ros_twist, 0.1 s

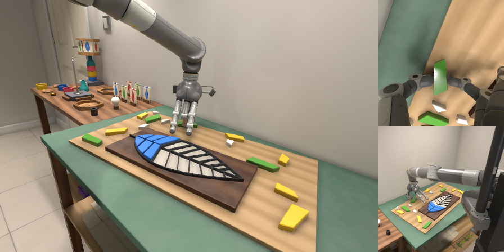R 603 445 26, -2 -4 -100, -48 -87 4, 29, tips 0 -28 158, 30 125 157, 0 25 160, -30 123 159. Base. Camera 356 -275 339, 31 87 -39, 95 -31 6

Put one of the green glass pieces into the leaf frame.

twist: {linear: {x: 0.000, y: 0.000, z: 0.000}, angular: {x: 0.00, y: 0.00, z: 0.00}}
gripper: {position: 0.022}
thumb: {thumb_x: 0.000, thumb_y: 0.045, thumb_z: -0.001}
index: {index_x: 0.000, index_y: 0.000, index_z: 0.000}
middle: {middle_x: 0.000, middle_y: -0.051, middle_z: 0.001}
ring: {ring_x: 0.000, ring_y: 0.000, ring_z: 0.000}
cmd_vel: {linear: {x: 0.000, y: 0.000}, angular: {z: 0.00}}
